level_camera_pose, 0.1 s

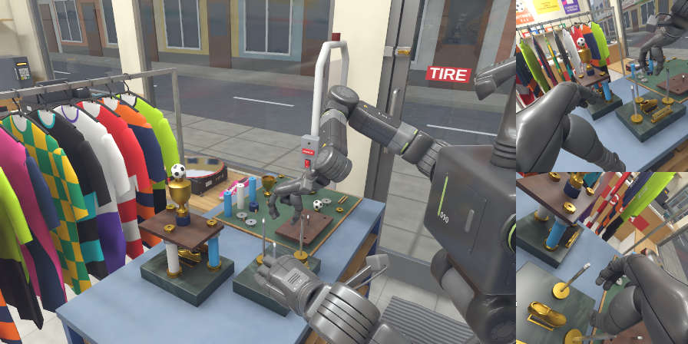R 75 511 843, -8 100 5, -83 -9 56, 39, tips 14 20 124, 24 74 125, 6 73 125, -10 40 66, -22 39 59. L 71 469 520, 8 82 56, 66 38 -65, 96, tips 15 12 123, 21 -106 124, 4 -106 125, -13 -107 122, -28 -104 102. Base. Camera 1606, 0 40 91, 100 0 0
R519628461492600505417491556039t500500500i500500500m500500500r500500500l500500500 L518617380508582556566538435096t500500500i500500500m500500500r500500500l500500500 B500500500

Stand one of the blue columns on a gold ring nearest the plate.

R511630473493600504417492555039l501500499
